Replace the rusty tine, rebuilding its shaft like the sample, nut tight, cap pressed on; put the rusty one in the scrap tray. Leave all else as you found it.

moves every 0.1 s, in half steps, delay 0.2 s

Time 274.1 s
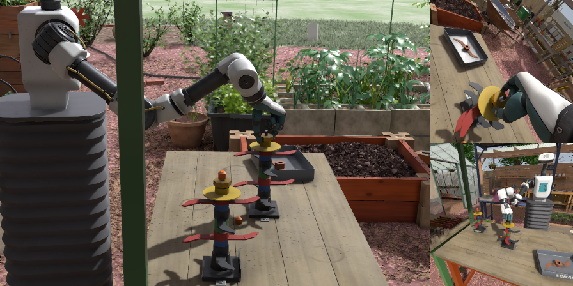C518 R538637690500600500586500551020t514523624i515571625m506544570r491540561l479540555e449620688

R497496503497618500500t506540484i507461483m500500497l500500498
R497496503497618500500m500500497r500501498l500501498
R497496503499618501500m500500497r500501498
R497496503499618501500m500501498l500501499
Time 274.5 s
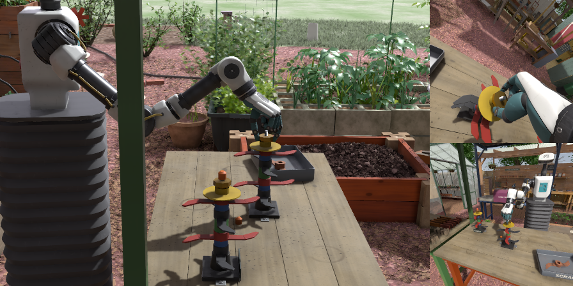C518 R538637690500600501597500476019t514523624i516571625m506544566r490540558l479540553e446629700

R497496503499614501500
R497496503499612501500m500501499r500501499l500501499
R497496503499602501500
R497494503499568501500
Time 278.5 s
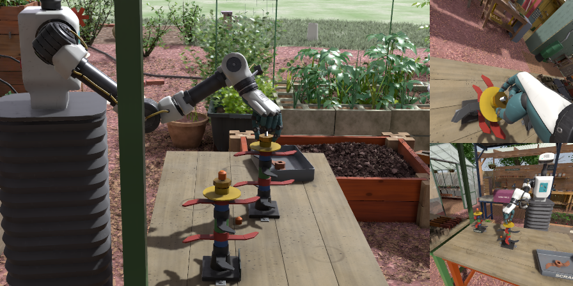C518 R538637691500600501578501438019t506524623i518571625m506544563r490541557l478541552e448627710

R493496498499534501500t521539484r500501499
R494496497500490500500
R492496497t511536484i502462483r499501499
hold
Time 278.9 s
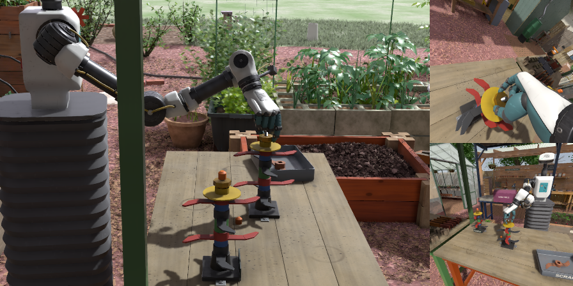C518 R539637691501600500558500418017t515525624i519570625m506545563r490542556l478542551e451623716

hold
hold
Rt504523493i501476493
R492498497t501504499i500496499
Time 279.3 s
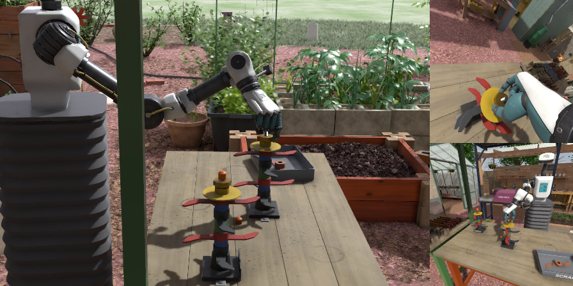C518 R539637691502600501566500425017t518525624i518570625m506545563r490542556l478542551e450625714

Rt500498500i500501500
Rt500496500i500503500
R493498498499502501500t499490500i499507500m500500502r500499501l500499501
Rt497488500i498510500m500499506r501497503
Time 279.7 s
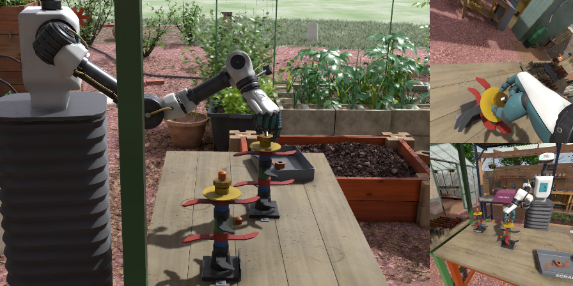C518 R539637691502600501566499424021t519523624i518573625m506545563r490542556l478542551e450625714

Rt497491500i498508500r500498506l501498505
R500496503t498497500i498502500m500500506r500499505l501499503
R500478503t499501501i499498500m500500506l500499503
R497456500t499506501i499497500m500500505r500500505l500499505
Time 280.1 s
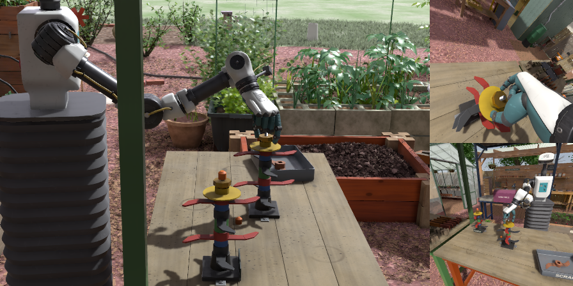C518 R538637690501600500565499424036t516512624i516582625m506544568r490540560l478540554e450625715

R489454489500494500500t499506500i499490500
R479472473500488500500i500495500l501500503
R468512453500480500500t500504500i500495500
R461550440500474500500t500503500i500496500
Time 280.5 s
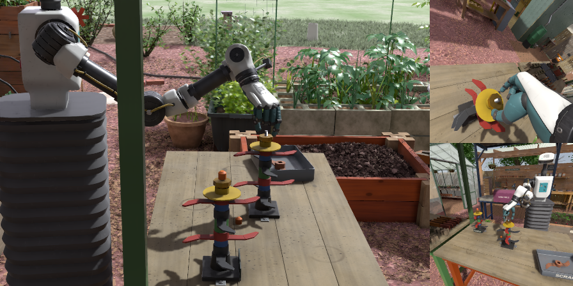C518 R538631689501600500567500425028t515517624i515576626m506544574r490540566l478539559e452622714

R456580434499472501500t500503500
R456584434499472501500t500501500
R456582437500472500500t501511498i502488497m500500499r500500498l500500499
R456582437500472500500t500502500i500497500m500500501r500501500l500500501
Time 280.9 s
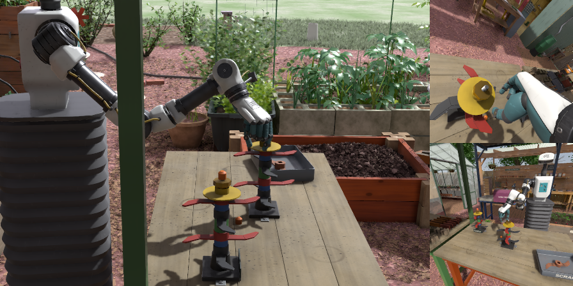C518 R530642677500600500578500438022t515520624i515571626m506544574r490540566l479539559e443632701

R455586446500470500500i500502500m500500501
R458592457500470500500t499497501r500500501l500500501
R463592494500470500500
R473586535500472500500
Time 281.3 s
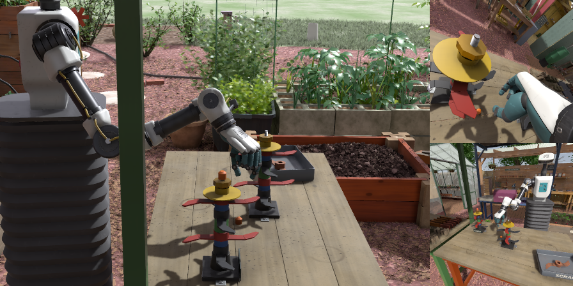C518 R522659666500600500589500454018t515523624i515569625m507544574r490541566l479539560e428640684

R482572559500476500500
R488558559500482500500
R495542535500490500500
R498530513500494500500
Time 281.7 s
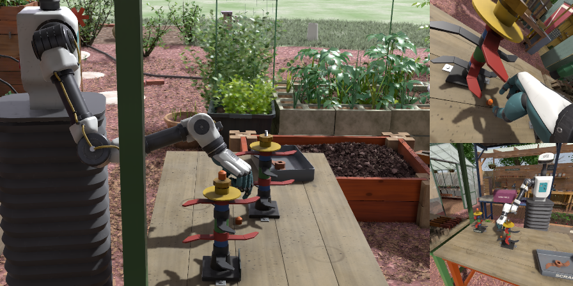C518 R517675671500600500596500471019t515523624i515570625m506544575r490540566l478539560e416645682

R500518497
hold
hold
hold
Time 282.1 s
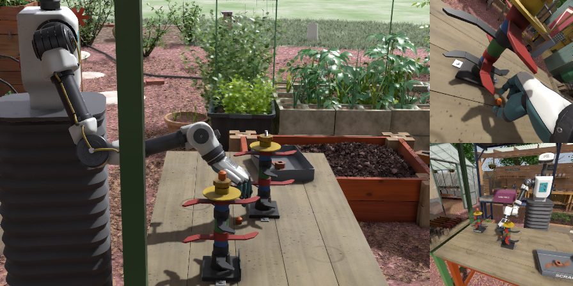C518 R517681674500600500597500475019t515523624i515570625m506544575r490540566l478539560e415647685

R502506490
R506518477
R507528470
R506532475
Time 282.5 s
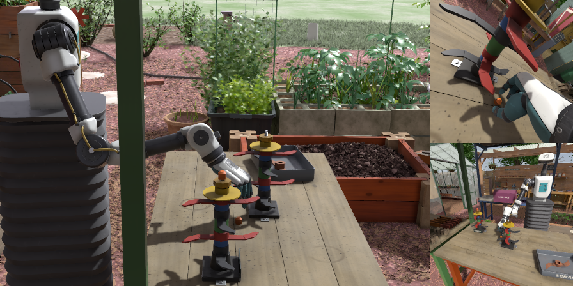C518 R517683672499600500597500475019t515523624i515570625m506544575r490540566l478539560e415647685

R504530484
R502524493t500506500i499497500
R499514501
R497506503t500506500i500496500
